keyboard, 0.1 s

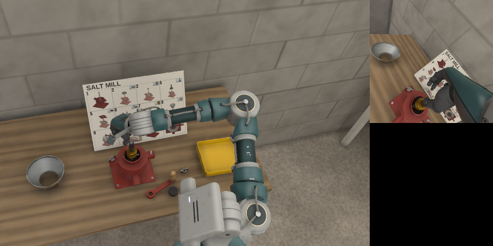R -117 1122 749, 1 100 0, -64 1 77, 30, tips 15 24 125, 24 69 126, 6 69 125, -10 40 66, -21 39 60. Base. Camera 2153, 8 80 60, 100 -10 0

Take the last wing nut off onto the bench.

> a10 f19 s1 q1 x1
